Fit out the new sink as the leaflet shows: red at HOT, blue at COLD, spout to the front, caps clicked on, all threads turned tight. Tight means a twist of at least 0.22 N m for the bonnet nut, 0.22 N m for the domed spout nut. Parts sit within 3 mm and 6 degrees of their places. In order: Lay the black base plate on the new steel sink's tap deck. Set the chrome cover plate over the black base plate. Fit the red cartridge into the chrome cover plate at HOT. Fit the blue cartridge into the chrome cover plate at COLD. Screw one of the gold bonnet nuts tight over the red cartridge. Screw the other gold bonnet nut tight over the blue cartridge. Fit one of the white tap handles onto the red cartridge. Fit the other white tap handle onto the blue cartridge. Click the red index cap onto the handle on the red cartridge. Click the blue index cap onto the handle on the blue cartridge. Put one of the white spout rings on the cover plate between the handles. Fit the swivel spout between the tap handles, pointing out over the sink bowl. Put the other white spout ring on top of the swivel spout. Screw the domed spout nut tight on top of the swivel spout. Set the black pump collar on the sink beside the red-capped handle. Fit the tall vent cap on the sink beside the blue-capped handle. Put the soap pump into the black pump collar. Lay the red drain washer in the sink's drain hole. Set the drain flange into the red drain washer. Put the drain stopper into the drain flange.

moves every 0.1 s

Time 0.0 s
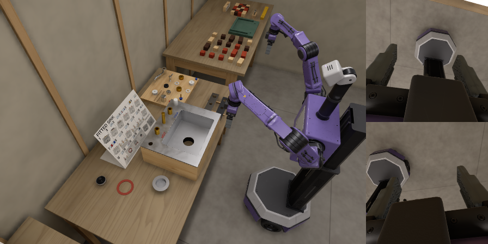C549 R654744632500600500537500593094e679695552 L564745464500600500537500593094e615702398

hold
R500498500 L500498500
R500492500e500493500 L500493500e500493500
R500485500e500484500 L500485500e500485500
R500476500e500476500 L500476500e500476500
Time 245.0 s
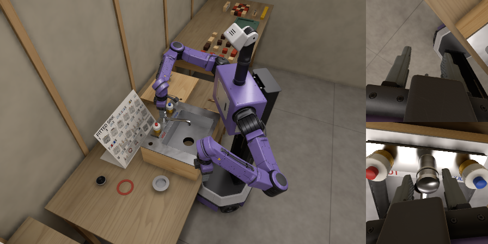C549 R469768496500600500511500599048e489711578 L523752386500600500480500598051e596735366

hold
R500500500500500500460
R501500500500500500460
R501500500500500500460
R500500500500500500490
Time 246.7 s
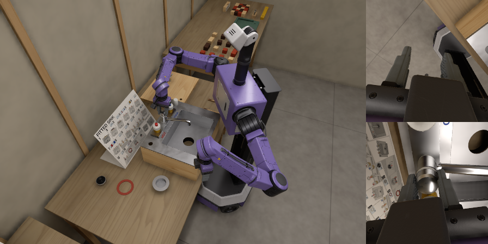C549 R469768497500600500592500462035e488719578 L523752386500600500480500598051e596735366

R500500499501573500500
R500500499500573500500
R500500499500573500500
R500500499500573500500
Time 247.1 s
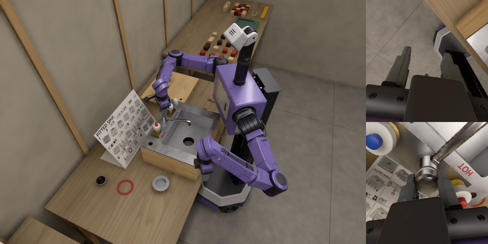C549 R470768497500600500536500407035e487724578 L523752386500600500480500598051e596735366

R500500499500573500500
R500500499500573500500
R500500499500572500500e499518494
R500500499501573500500
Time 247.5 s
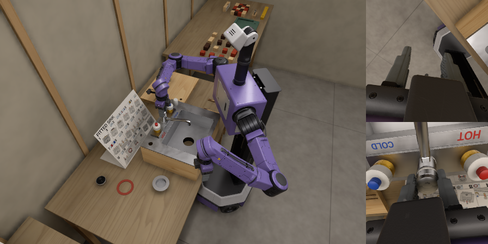C549 R470768497500600500459500409035e487729577 L523752386500600500480500598051e596735366

R500500499501573500500
R500500499500573500500
R500500499500573500500
R500500500500573500500
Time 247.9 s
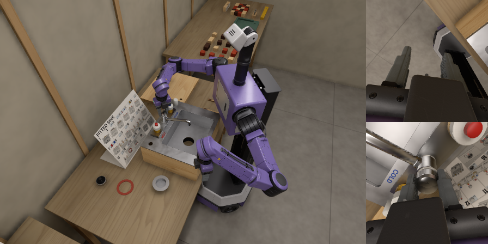C549 R469768497500600500406500467035e487735576 L523752386500600500480500598051e596735366

R500500500500571500500e502521493
R500500500500564500500
R500500499500554500500
R500500499500541500500
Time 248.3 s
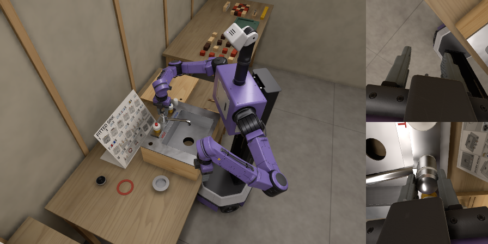C549 R469768497500600500406500534035e488741574 L523752386500600500480500598051e596735366

R500500499500530500500
R500500499500518500500
R500500499500509500514
hold
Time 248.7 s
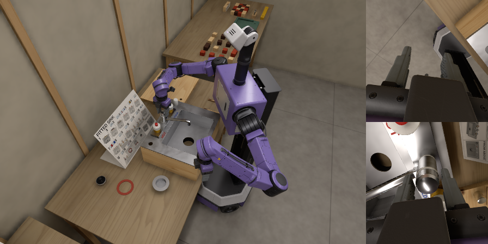C549 R469768497500600500415500553049e488742573 L523752386500600500480500598051e596735366

hold
hold
R500500501500496500500
R500500501500478500500
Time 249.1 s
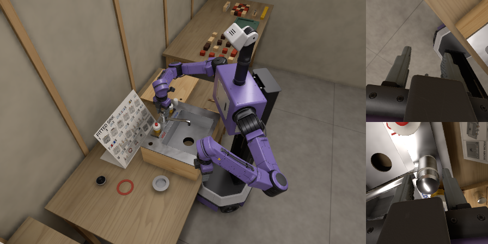C549 R469768496500600500414500551049e488743573 L523752386500600500480500598051e596735366

R500499501500456500500
R500499500500439500500
R501499500500431500500
R501500500500428500500
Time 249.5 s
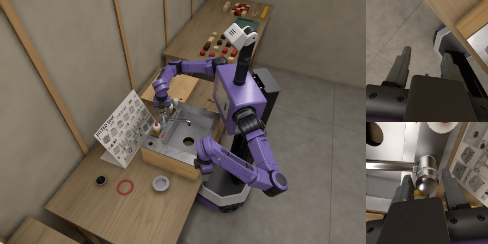C549 R470768496500600501401500490049e487738574 L523752386500600500480500598051e596735366

R500500500500428499500
R500500500500428499500
R500500500500428499500
R500500501499428500500
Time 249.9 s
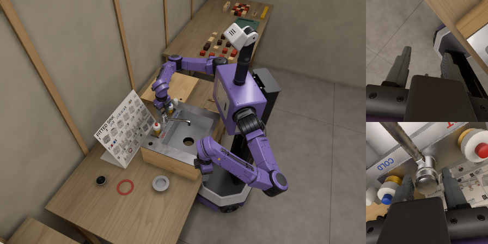C549 R470768496500600501438501421049e487732576 L523752386500600500480500598051e596735366

R500499501499428500500e501486506
R500499501499428500500
R500499500500428500500
R500500500500427500500
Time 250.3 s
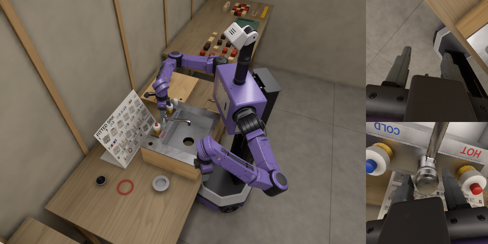C549 R470768497500600500513500401049e487727577 L523752386500600500480500598051e596734366

R500500500500427500500
R500500500500428499500
R500500500500428499500e501488501
R500499500500428500500
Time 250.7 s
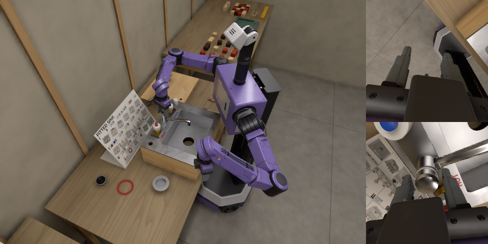C549 R470768497500600501581500441049e487721578 L523752386500600500480500598051e596734366

R500500500499428500500
R500499500499428500500
R500500500500428499500
R500500500500427500500
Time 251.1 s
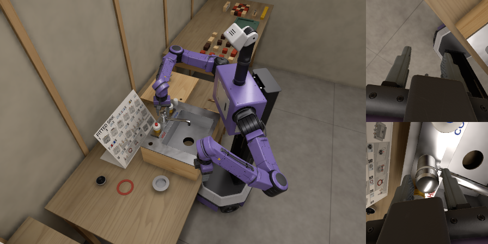C549 R470768497500600500599500517049e488717578 L523752386500600500480500598051e596735366

R500500500500427500500e502489501
R500499500500427500500
R500499500500429499500
R500500501500437499500
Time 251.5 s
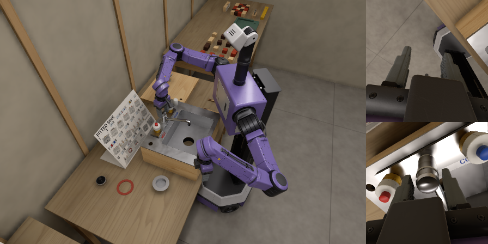C549 R470768496500600500557500582049e488713578 L523752386500600500480500598051e596735366

R500500500500446500500
R500500501500460500500
R500499500500471500500
R500500500500483500500
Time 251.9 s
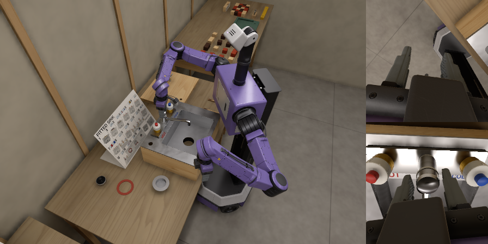C549 R469768497500600500515500599049e489711578 L523752386500600500480500598051e596735366

hold
R500500500
hold
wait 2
R500500500500500500460
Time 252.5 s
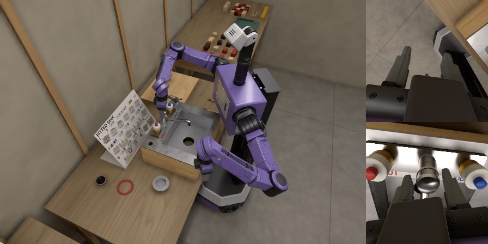C549 R469768496500600500511500599049e489710578 L523752386500600500480500598051e596735366

R500500500500500500460
R500500500500500500460
hold
R500500499500504500500
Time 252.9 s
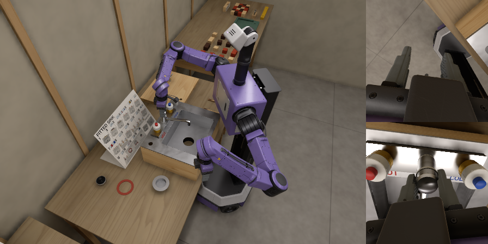C549 R470768497500600500511500599035e489710578 L523752386500600500480500598051e596735366

R500500500500522500500e499506502
R500500500500544500500
R500500500500561500500
R500500499500569500500
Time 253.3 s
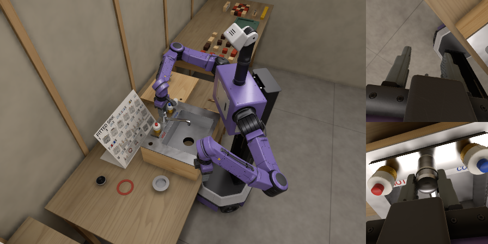C549 R470768497500600500554500584035e489712578 L523752386500600500480500598051e596735366

R500500499500571500500e498513501
R500500499500572500500
R500500499500572500500
R500500500500572500500
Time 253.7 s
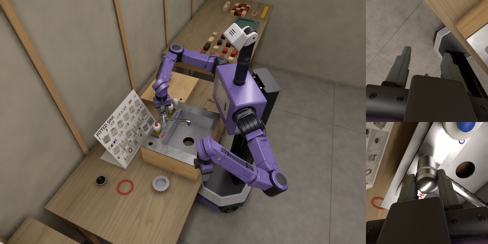C549 R469768497500600500598500521035e488716578 L523752386500600500480500598051e596735366

R500500500500572500500e498515499
R500500500500572500500
R500500500500572500500
R500500500500572500500
